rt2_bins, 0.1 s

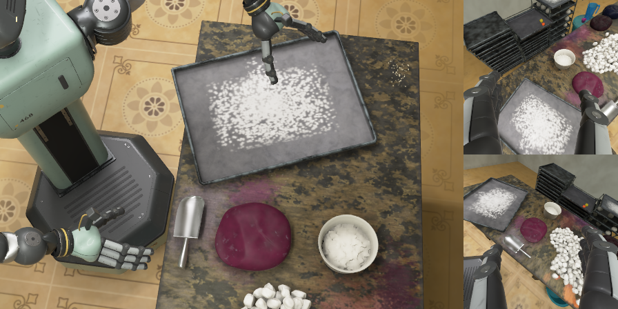R 519 -18 394, 28 78 -56, 94 -11 31, 126, tips 0 -75 145, 23 74 147, 0 74 147, -23 74 147. L 414 537 445, 71 17 -68, 11 -99 -13, 126, tips 0 75 145, 23 -74 147, 0 -74 147, -23 -74 147. Camera 996 -52 1848, -31 21 -93, 61 80 -2

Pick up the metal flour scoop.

0 128 128 128 128 128 128 0 128 128 128 128 128 128 128 128 128 128 128 128 133 129 125 124 128 132 17 128 125 128 128 131 128 128 131 128 128 131 128
